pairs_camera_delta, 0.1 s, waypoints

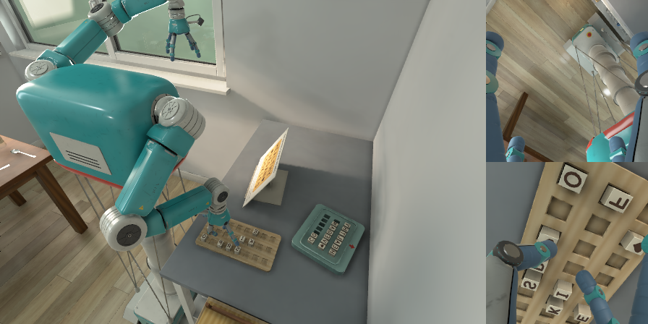R -87 258 961, 0 77 64, 70 -46 55, 28, tips 0 -21 123, 92 0 112, 0 21 123, -93 0 111. L -244 -444 1029, 1 76 65, 92 24 -30, 126, tips 0 73 123, 73 0 123, 0 -73 123, -73 0 123. Base. Camera 894, 0 -76 -65

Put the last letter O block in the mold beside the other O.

R: position x=-33 y=+7 z=+6 rotation rx=+0.1 ry=-6.0 rz=-4.6 grip=+1 thumb thumb_x=+0 thumb_y=+1 thumb_z=+0 index index_x=+4 index_y=+0 index_z=-4 middle middle_x=+0 middle_y=+1 middle_z=+0 ring ring_x=-3 ring_y=+0 ring_z=-3 | L: position x=+1 y=+0 z=+0 rotation rx=-0.1 ry=+0.0 rz=+0.0 | base forward=+0 left=+0 turn_left=+0.0
